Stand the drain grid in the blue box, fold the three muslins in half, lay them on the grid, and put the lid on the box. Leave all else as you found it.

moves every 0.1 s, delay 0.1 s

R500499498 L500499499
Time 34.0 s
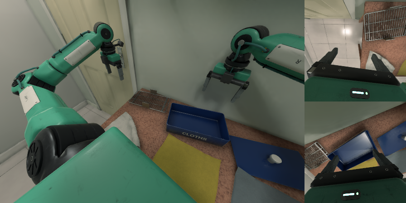C544 R573577338500600500577500436110e622534259 L446580386500600500577500437110e378564335 E540544

E490500
E465500
R500499499 E432499
E401498
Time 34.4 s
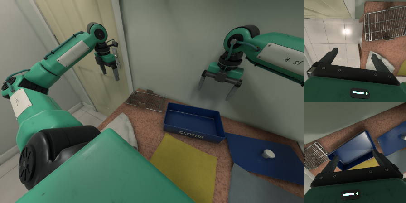C544 R561577346500600500584500446110e618534272 L428580379500600500584500446110e367564321 E534544

E384498
E384498
E404499
E437499
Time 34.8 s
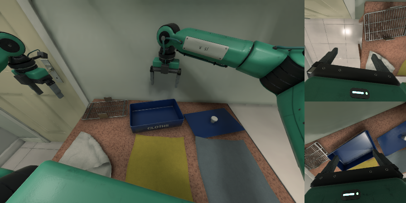C544 R501577360500600500599500490110e585534321 L368581329500600500599500490110e340564250 E506543

hold
hold
hold
hold
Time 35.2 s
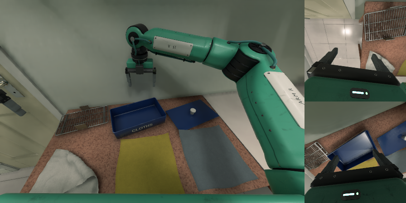C544 R486577359500600500600500501110e574534329 L358581314500600500600500501110e339565231 E500543

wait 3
B493499503
B481498509
B467497516
B454495522
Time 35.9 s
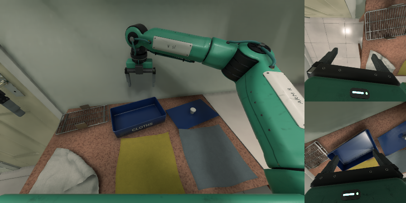C544 R486577358500600499600500501110e574534326 L358581313500600499600500501110e339565226 E500543

B445494527
L502498498 B440493529
B439493530
B441493529
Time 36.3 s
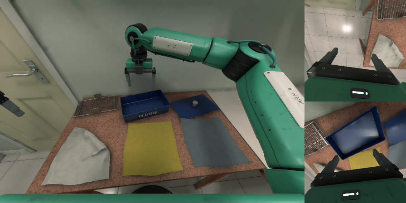C544 R487577359500600500600500501110e574534327 L358581313500600500600500501110e340565226 E500543

B447494526
B457495521
B469497515
B484499508
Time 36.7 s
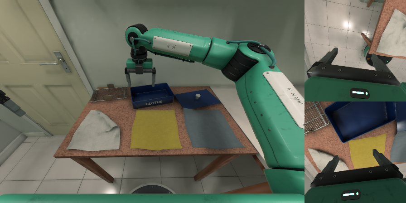C543 R487577360500600500600500501110e574534330 L358580314500600500600500501110e339564231 E500543

hold
hold
hold
hold
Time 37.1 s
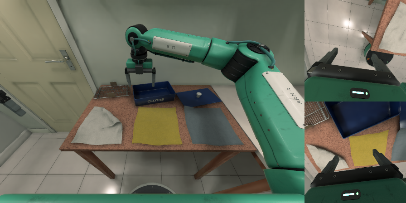C544 R486578359500600499600500501110e574534329 L358581314500600499600500501110e339564231 E500543

hold
hold
hold
hold
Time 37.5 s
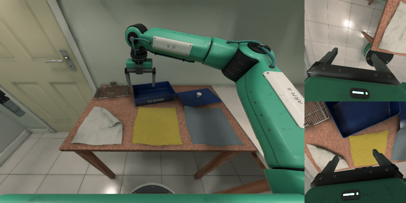C544 R486577359500600500600500501110e574534330 L358581314500600500600500501110e339565232 E500543

hold
hold
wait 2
L500500499
L498500499501499499500
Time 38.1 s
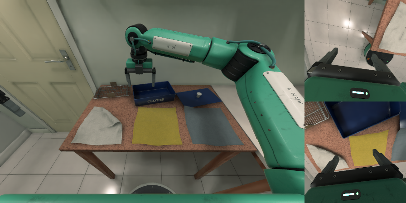C544 R486577359500600500600500501110e574534329 L358581314500600500600500501110e339565231 E500543

L497501499501498499500
L496502499501497499500
L495504499501496498500
L493505499501496498500e501508498
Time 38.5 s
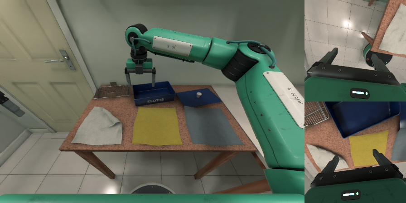C544 R486577359500600500600500501110e574534329 L356582314501600501600498504110e339566230 E500543

L493505499501496497500e501511500
L493506500502496497500e501511499
L492508501502495497500e501511497
L492510501502495497500e501511497
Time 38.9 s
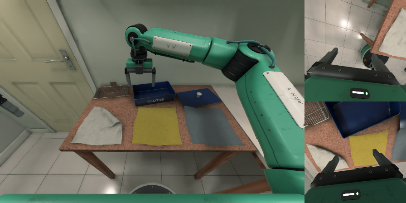C544 R486577359500600500600500501110e574534329 L353585314506600503599494511110e340571229 E500543

L493511502502495496500e502514500
L493513504502495495500e502516500
L494513506502495495500e503518504
L496516507502495495500e503518503
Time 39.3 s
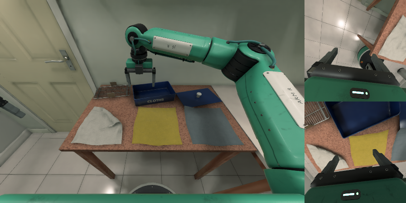C544 R486577359500600500600500501110e574534330 L349590315512599506598487518110e341578229 E500543

L498516510502495494500e504520507
L500519511502495494500e504520508
L502519514502496494500e505521511
L504519517502497494500e506521513
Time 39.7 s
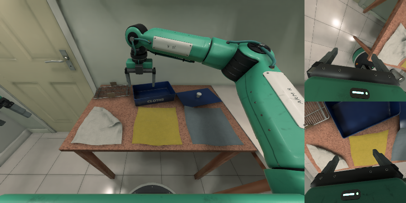C544 R487577359500600500600500501110e574534329 L348598320520598510595478524110e343587232 E500543

L507518520502497494500e507521517
L511518523502498494500e507520519
L515517526502499494500e508519522
L517515528502500495500e509518525
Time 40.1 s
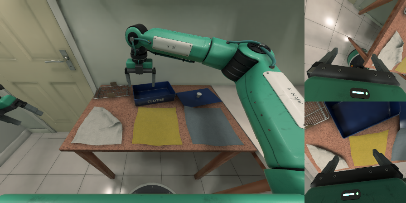C544 R487577359500600500600500501110e574534329 L351607329528595513591469527110e346596240 E500543

L520513531502500495500e510516528
L524510533502501495500e511514531
L526507535503502496500e511511533
L528504536503502498500
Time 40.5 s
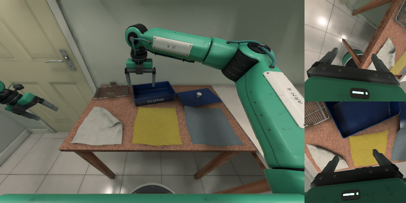C544 R487577359500600500600500501110e574534329 L360613343536592515589462525110e350602253 E500543

L531501536502503498500
L533498537502503499500e514502538
L534496536502503500500e513498537
L535493535502504501500e514495537
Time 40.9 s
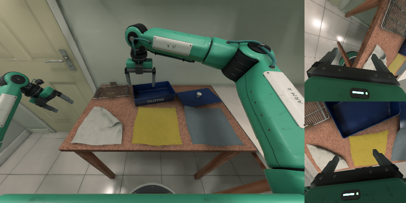C544 R486577359500600500600500501110e574534329 L373614359538591516589459520110e355602268 E500543

L537492534502504501500e515493538
L539491532501504502500e516491537
L540493529499503503500e518490537
L540493526497503505500e519487537
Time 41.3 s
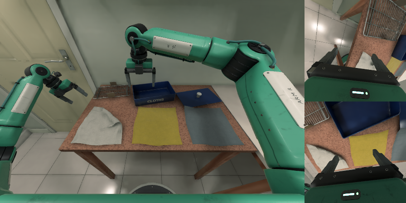C544 R486577359500600500600500501110e574534329 L388611374537592514591461515110e362598284 E500543

L540494522496502506500e520485536
L539494519496502507500e520484534
L537494517496501507500e520482532
L534494514496500508500e520482529
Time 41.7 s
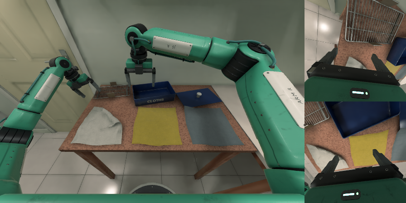C544 R486577359500600500600500501110e574534329 L405609383528596507595471514110e369591298 E500543

L531493512496500509500e520481527
L528492511497500509500e519481524
L524491509498500509500e518481522
L519491507498499508500e516483518
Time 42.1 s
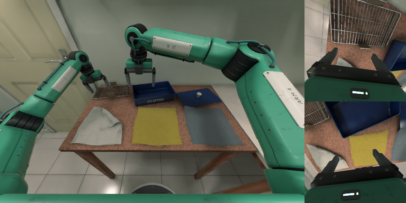C544 R486577359500600500600500501110e574534329 L417607389516599502598484515110e377583308 E500543

L516492506499499508500e515484516
L514492505500499507500e513486513
L511492504500499506500e511486511
L509493503500499505500
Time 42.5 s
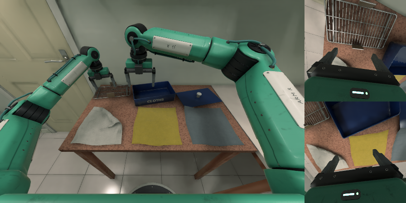C544 R486577359500600500600500501110e574534329 L423604392505600500598495517110e381577313 E500543

L506495502500500504500
L504496500
L503497500500500501500
hold
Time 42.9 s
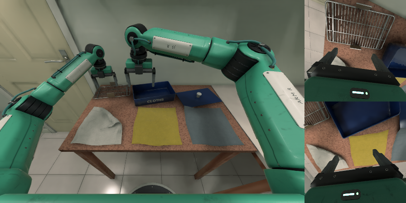C544 R486577359500600500600500501110e574534329 L425602393500600500599500517110e383575315 E500543

L501499499
hold
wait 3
L502498498
hold
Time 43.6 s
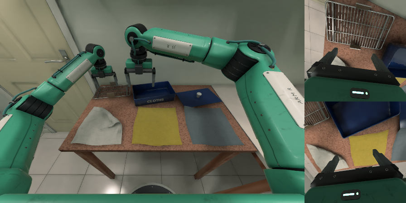C544 R486577359500600500600500501110e574534329 L425602393500600500599500517110e384575315 E500543

L501498498
hold
hold
R508502496500505500496 L501514499500500500472e496498497
R516506493500511500491 L501529498500499500460e493500495
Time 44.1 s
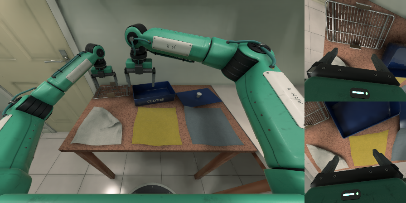C544 R486577359500600500600500500109e575534329 L425602393500600500599500517110e383575314 E500543

R522508492500515500500 L500534498
R524509491500516500495 L501531498
R524509491500517500500 L501527499
R524510490500517500495 L501522499501500500486
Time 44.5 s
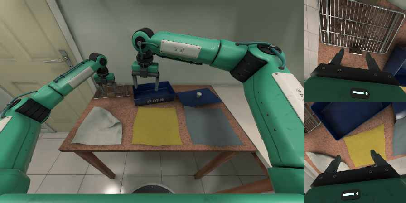C544 R495581355500600500598500479096e585535328 L425617392500600500598500518070e381579312 E500543

R524509490500517500500 L500513499
R524509490500517500495 L501504499500500500482
R524509490500517500500 L501499499
R524510491500517500496
